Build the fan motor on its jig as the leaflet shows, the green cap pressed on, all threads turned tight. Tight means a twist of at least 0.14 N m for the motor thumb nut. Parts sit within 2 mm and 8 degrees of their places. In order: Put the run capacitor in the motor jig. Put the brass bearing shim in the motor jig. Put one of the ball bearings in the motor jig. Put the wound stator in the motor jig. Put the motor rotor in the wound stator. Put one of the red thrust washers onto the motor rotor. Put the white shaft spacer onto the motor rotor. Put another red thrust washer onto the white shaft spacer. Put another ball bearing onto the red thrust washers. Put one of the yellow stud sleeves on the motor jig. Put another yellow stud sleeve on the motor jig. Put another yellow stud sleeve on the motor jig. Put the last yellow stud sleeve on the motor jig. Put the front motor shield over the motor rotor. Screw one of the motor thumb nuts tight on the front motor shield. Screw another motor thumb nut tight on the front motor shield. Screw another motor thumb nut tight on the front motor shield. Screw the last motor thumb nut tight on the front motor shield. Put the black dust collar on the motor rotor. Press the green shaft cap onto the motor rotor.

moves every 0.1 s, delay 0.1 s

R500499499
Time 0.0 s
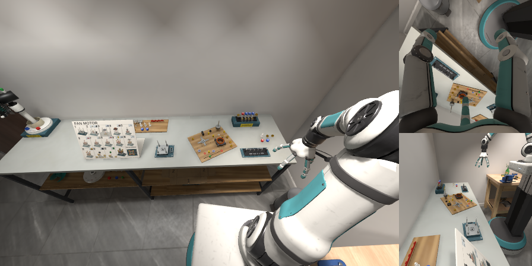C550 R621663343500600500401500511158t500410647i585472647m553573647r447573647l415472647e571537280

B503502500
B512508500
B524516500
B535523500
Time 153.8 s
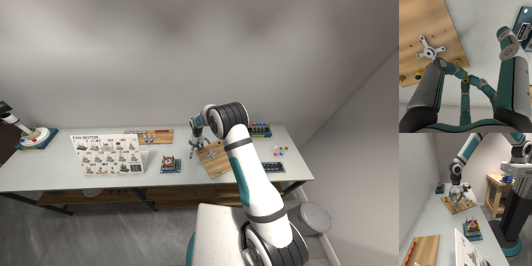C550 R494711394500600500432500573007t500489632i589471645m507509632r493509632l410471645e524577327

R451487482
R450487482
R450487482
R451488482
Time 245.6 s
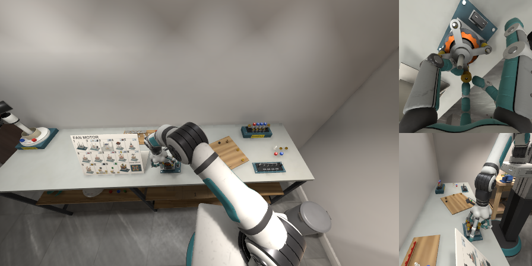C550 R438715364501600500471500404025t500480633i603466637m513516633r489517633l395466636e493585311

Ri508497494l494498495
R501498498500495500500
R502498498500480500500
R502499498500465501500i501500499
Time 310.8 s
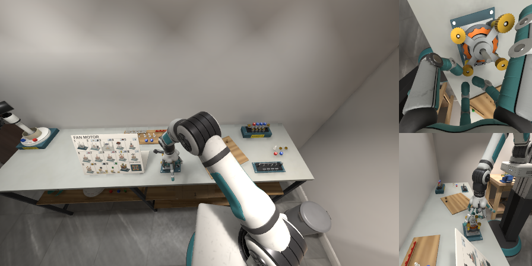C550 R457715365500600499591500542026t500478632i613464629m513517632r488517632l388463630e501576314

hold
Rt500499503
R497500505501495501500
R496500499501486501500
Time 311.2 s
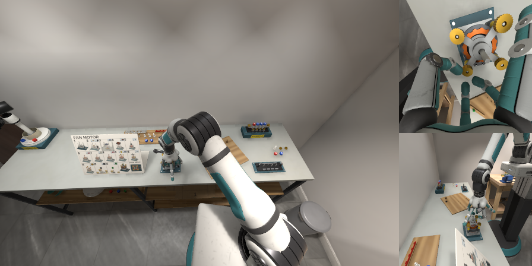C550 R457714365500600499591500542027t500478632i613464629m513517632r488517632l388463630e501576314

R494501499501486500500t500499503
R495501502500493499500t500501500
R496499504500510500500t500501498
R499499501500531500500t500501498
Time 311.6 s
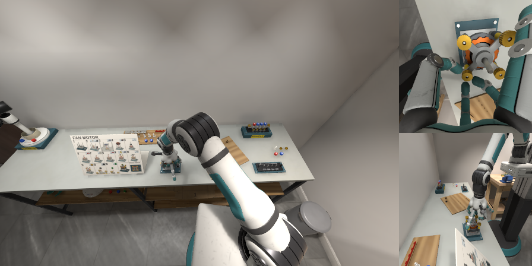C550 R455715364500600500583500556027t500478635i613464629m513517632r488517632l388463630e501577312

R501499499500531500500
R501499498501515500500
hold
R501499499500500500500
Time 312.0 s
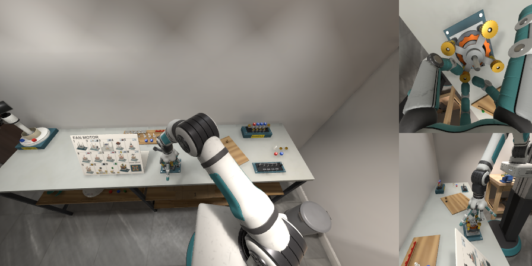C550 R454715365500600500597500525026t500479633i613464629m513517632r488517632l388463630e500577313

hold
R501499499t500501499l499500499
Rt500504499m498497500r502498500
R501498498t500505499m497496500r503497500
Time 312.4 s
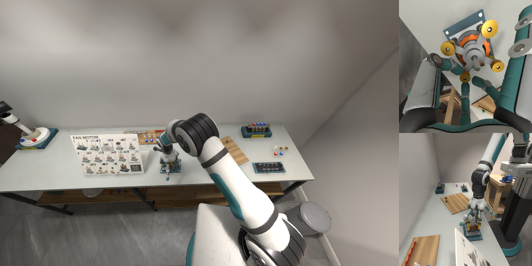C550 R454715365500600500597500525026t500479633i613464629m513517632r488517632l388464630e500577313

Rt500505500
R501499499t500504500m497496500r503496500
Rt500499500m499500500r502496500
Rt500501499m499499499r500499500
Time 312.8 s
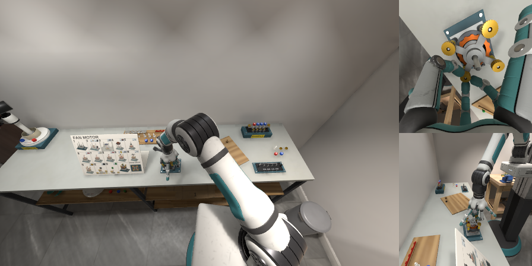C550 R454715365500600500597500525017t500483633i613464629m510513633r491513633l389464631e501577313

Rt500511492i496501503m494492493r505493493l500500499
Rt500520484i494502505m489485486r510487486l503501502
R500499499500506500500t500524478i494502505m487482481r513483481l505502505
R501499499500516500500i494502505r512483482l505502504
R501499499500522501500i494502505m487481481r512482482l504501503
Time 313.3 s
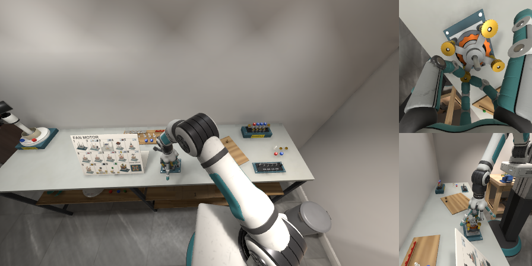C550 R454715365500600500598500522015t500485632i608465633m509513632r491513632l394466635e501577313

R501499500500523500500i494502505l504501503
R501499500500523500500i494502504l505502504
R501499500501523500500i493502504m485482481
R501499500501517500500i493502504m485482480r510481481l502501501
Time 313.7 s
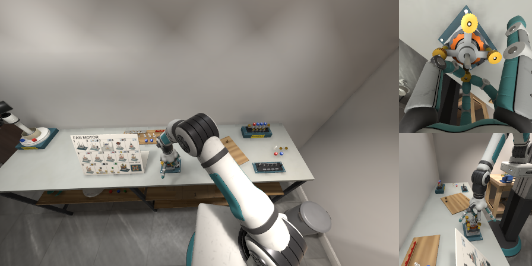C550 R454715365500600499599500489015t500485632i602467638m511512632r493513632l398467639e501577313

R501499500500508500500i493502504m484482480
Rt500523477i494502503
Ri494502503
hold
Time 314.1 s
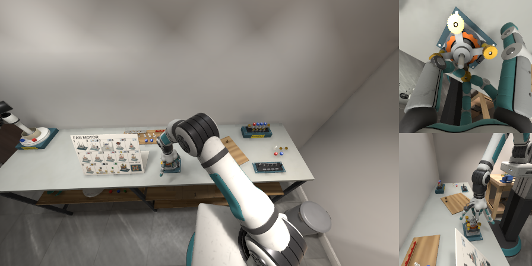C550 R454715365500600500597500474015t500485633i594470643m511512632r493514632l404469643e501577313

hold
R501499499
hold
Ri499500501r508480481
hold
R501499499500500500500
hold
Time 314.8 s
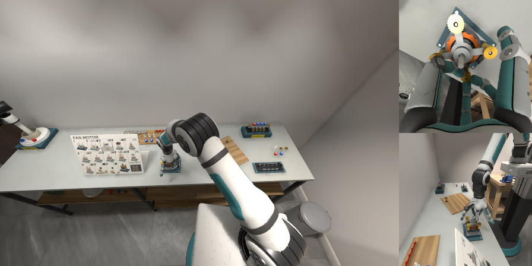C550 R454715365500600500597500474015t500485633i590471645m511512632r493513632l405469643e501577313

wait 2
Rt501521480m485484483r509483484l496498497
Rt500511492m492492493r504491493l498499499
Rt500499500m500499500r500499500l499500500
Rm500501500r500501500
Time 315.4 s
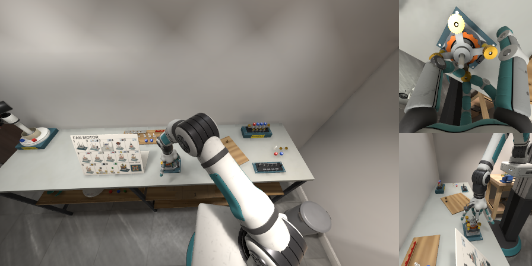C550 R454715365500600500597500475015t500484633i589471645m511512633r493513632l405469643e501577313

Rt500499500r499501500
Rt500499500m500501500
Rt500498500i504499498m501502500r498501500l496498497
Rt500496500m502503500r497503500
Rt500497499m502504499
Ri507497496m500502500r498502500l493498496
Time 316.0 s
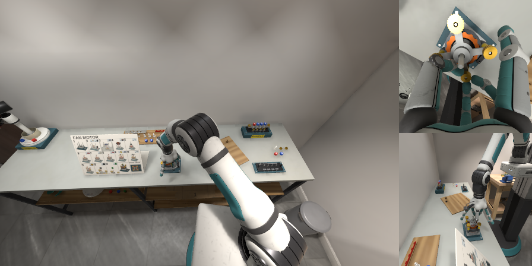C550 R454715365500600500597500474021t500481633i592470644m513514633r491516632l406469644e501577313

Ri513496492m499501500r498500500l492497494
Ri513496492l488496491
Ri512496491m499500500l490497493
Ri508497493l486496489
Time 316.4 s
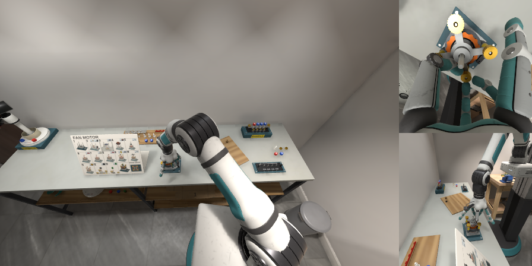C550 R454715365500600500597500474025t500479632i603467638m513516633r489517632l402468641e501577313

hold
R501498499t500499500i506498494m500501500r499501500l493498494
R503487500m501502500r498501500l496499496
R506472503500501500500i506498494
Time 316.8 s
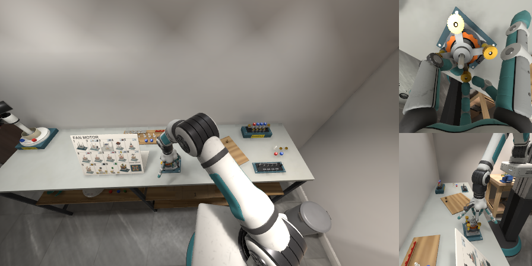C550 R454715365500600500597500474026t500479632i608465634m513517633r488517632l390464632e501577313

R517466510500499500500t500499500i504499496l498499498
R529470518500497500500
R539481524500495500500
R543494528500493500500
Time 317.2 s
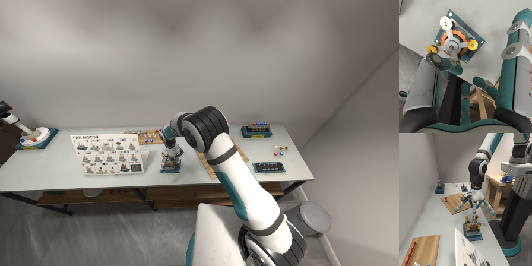C550 R463702371500600500597500477029t500478632i609465633m513518633r487518632l387463629e510568313

R544504528500492500500
R544509527500491499500
R544510527501491499500
R544511528501490500500
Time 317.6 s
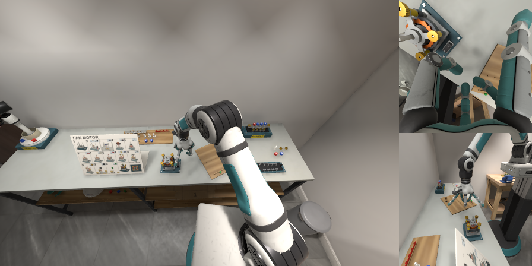C550 R479704382500600499599500488029t500478632i609465633m514518633r487518632l387463629e516570318

R544512527500489500500
R544511527500489500500
R543511527501490500500
R543511527501490500500
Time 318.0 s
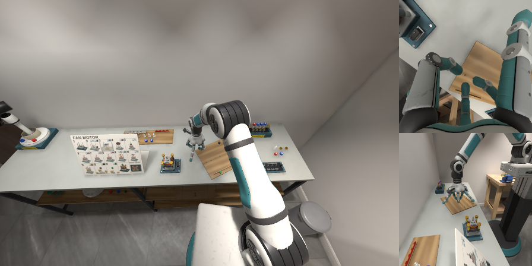C550 R498709394500600499600500504029t500478632i609465633m514518633r487518632l387463629e525575326

R544511527500489500500
R544512527500490500500
R544512528501491499500
R544511527501491499500
